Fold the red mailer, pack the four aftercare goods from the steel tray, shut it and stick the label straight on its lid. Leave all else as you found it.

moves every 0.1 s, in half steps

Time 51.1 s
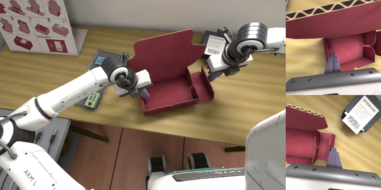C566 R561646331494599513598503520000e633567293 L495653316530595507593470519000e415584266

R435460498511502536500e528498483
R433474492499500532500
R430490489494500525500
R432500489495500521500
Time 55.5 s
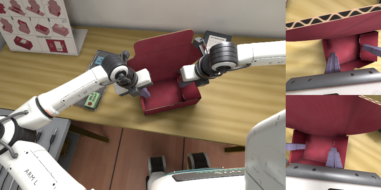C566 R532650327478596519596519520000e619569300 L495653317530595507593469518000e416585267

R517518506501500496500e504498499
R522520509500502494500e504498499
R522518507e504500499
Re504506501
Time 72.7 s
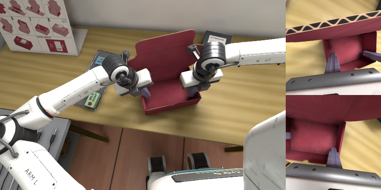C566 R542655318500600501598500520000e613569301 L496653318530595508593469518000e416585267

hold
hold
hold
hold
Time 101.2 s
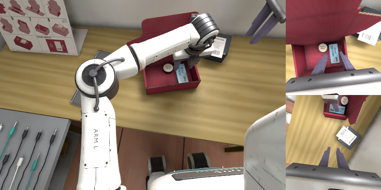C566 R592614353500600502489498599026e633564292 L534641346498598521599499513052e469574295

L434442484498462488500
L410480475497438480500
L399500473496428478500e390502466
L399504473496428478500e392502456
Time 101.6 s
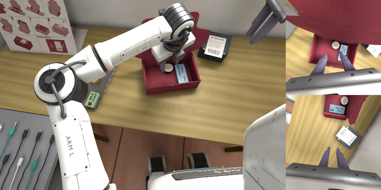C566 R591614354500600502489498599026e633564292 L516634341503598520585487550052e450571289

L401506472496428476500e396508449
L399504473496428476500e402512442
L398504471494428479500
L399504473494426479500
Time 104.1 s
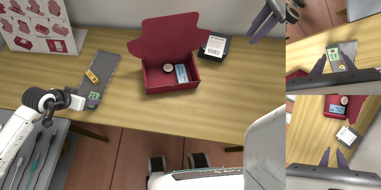C566 R591614354500600502489498599026e633564292 L431655316513593536406500533060e399588220

L500516500
hold
L500500500500500500497
hold
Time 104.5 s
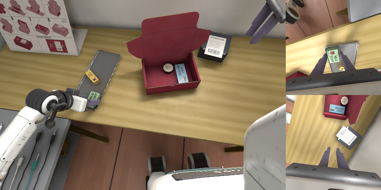C566 R592614353500600502489498599026e633564292 L431657316513593536406500533054e399588221

L500498500500500500497
hold
L500500500500500500497
hold
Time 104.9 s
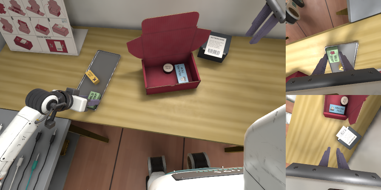C566 R592614353500600502489498599026e633564292 L431657316513593536406500533048e399588221

L500500500500500500497
hold
L500500500500500500497
hold
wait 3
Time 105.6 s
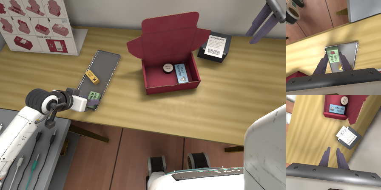C566 R592614353500600502489498599026e633564292 L431657316512593536406500533044e399588221

L500474500
L505450502500498500500
L540444515500492500500
Re500502500 L577450529500486500500e504482563
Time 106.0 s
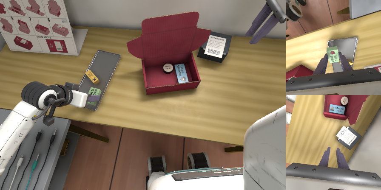C566 R591614353500600502489498599026e633564292 L437648318511593536404500529044e399587223

L593452539500482500500
L593452539500480500500
L592456537500482500500
L593458539500482500500
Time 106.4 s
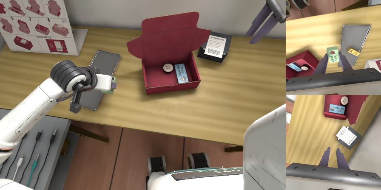C566 R591614353500600502489498599026e633564292 L457638326505593537401500516044e403582242

L595468544500482500500
L594476549502482499500e555464599
L594486553501482497500
L595494555501482497500
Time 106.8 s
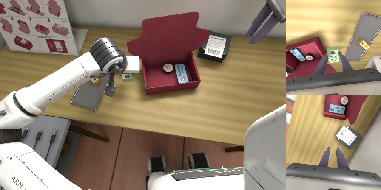C566 R592614353500600502489498599026e633564292 L478633337501593537400500501044e415575264

L595498555500482500500
L595500555500482500500
L595514550502488499500
L588526542502494499500
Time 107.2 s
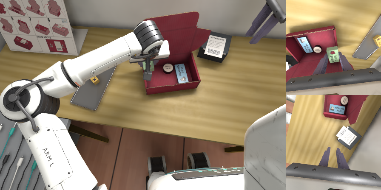C566 R592614354500600502489498599026e633564292 L499635348496593537400500490044e435573282

L554524525502498499500
L518516508
L498508501
hold
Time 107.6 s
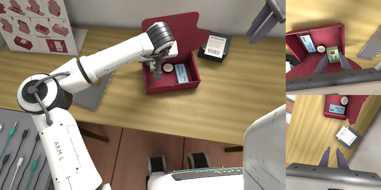C566 R591614353500600502489498599026e633564292 L504638350496593537401500490044e442574286

hold
hold
L500530500e501508502
L499562498e501518504
L501574497e502528506
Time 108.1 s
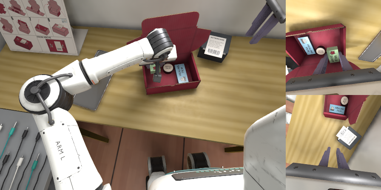C566 R592614353500600502489498599026e633564292 L504645350496593537401500490044e442576287

L501568497e499532504
L501550497e501526504
L500530500500500500507
L500512500
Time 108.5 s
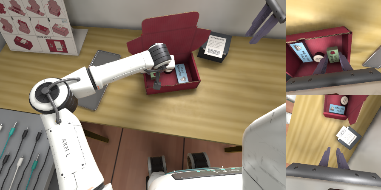C566 R592614354500600502489498599026e633564292 L504656349496593537401500490044e442582288

hold
hold
hold
hold
L503452501
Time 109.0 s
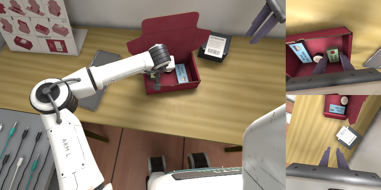C566 R592614354500600502489498599026e633564292 L504657349496593537401500490051e442582288

L500404500
L486390497497496499500
L465408491496492499500
L431448485492486496500
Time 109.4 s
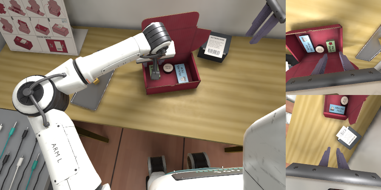C566 R592614353500600502489498599026e633564292 L500636349495593536401500487051e439573285

L403488478487478494500
L389508475485474493500
L389510477485474493497e443506455
L389512481483474494500
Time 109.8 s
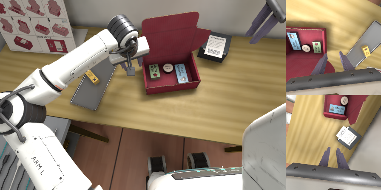C566 R591614354500600502489498599026e633564292 L477635344495597526405503469051e426574275

L388516490483476495500
L387522499485476495500
L389524506485474495500
L391526510485474495497
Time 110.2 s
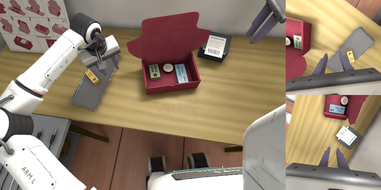C566 R592614353500600502489498599026e633564292 L453639343496599513413503451048e419577269

L391528510485474495500
L391528510485474495500
L399524509488478496500
L439520507493486498500
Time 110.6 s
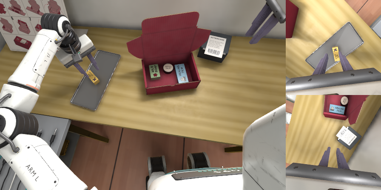C566 R592614354500600502489498599026e633564292 L429645346500600501423501436045e419581270

L480514503
L501508502
hold
hold
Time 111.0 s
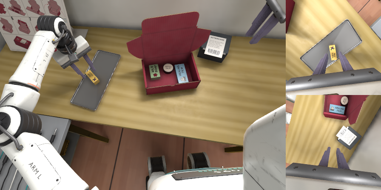C566 R592614353500600502489498599026e633564292 L427647346500600500425500434045e420582271

hold
hold
hold
L501532502500502500500
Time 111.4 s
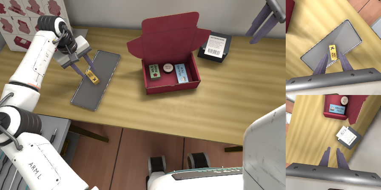C566 R592614353500600502489498599026e633564292 L427648346500600500425500434045e420582271

L503560501500502500497
L503556501
L503534501e501506504
L500516500
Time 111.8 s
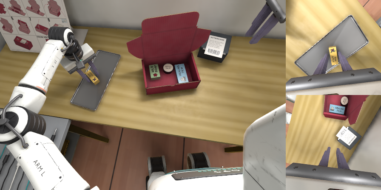C566 R591614353500600502489498599026e633564292 L428658346499600500424500435042e420586272

L500504500500500500497
hold
L500500500500500500497
hold
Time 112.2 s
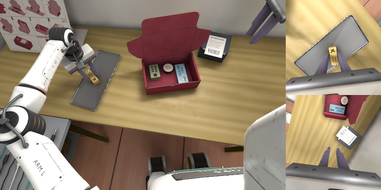C566 R592614353500600502489498599026e633564292 L427658346500600500424500435036e420585272

L500500500500500500497
hold
L500500500500500500497
hold
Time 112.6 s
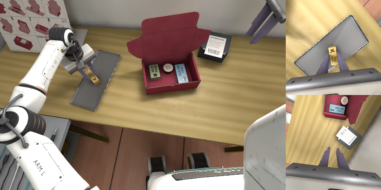C566 R592614353500600502489498599026e633564292 L428658346500600500424500435028e420585272

L500500500500500500497
hold
L500500500500500500497
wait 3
L500474500
L506450500500498500500
L546440492500484500500
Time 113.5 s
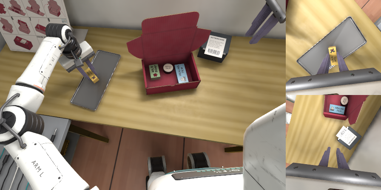C566 R591614354500600502489498599026e633564292 L428653346500600500425500434028e420583272

L588444485500468500500
L606444481500460500500
L610446479499460498500
L612450480499460498500
